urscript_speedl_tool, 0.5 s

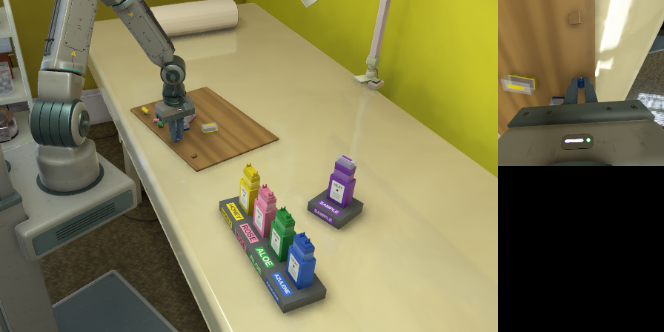R -187 857 1319, 0 100 1, -80 1 -60, 12. Base. Camera 886, 3 59 81, 100 -4 0

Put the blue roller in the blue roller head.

speedl(in_tool([0.118, 0.012, -0.121, -0.01, 0.01, 0.03]), a=5)
rq_move(237)
set_base([0.000, 0.000, 0.000])
